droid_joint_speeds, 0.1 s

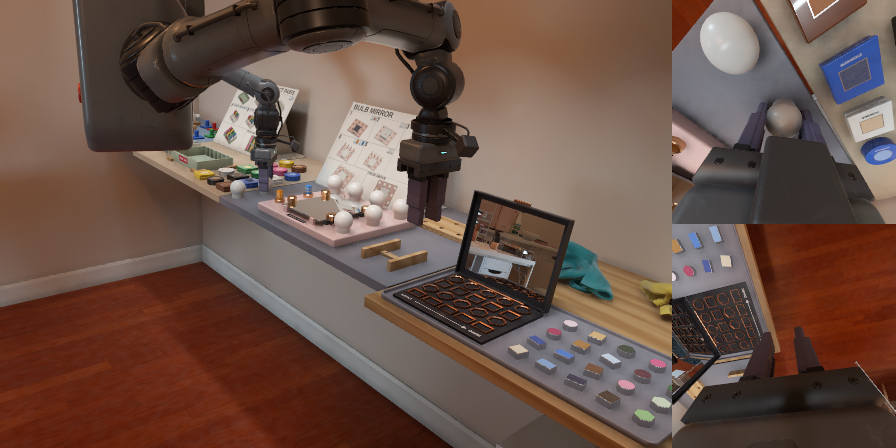R joints 129 62 -126 113 -82 16 28, 430 -370 242, 0 0 -100, -95 -32 0, 30. L joints 94 83 -120 91 -63 0 -107, 365 572 27, 0 0 -100, 42 91 0, 46. Torso joints 491. Base. Camera -5 -1192 543, 31 89 -33, 95 -31 5

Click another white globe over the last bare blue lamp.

[0.00, 0.00, 0.00, 0.00, 0.00, 0.00, 0.00, 0.68, 0.00, 0.00, 0.00, 0.00, 0.00, 0.00, 0.00, 0.61, 0.000, 0.000, 0.000, 0.00]
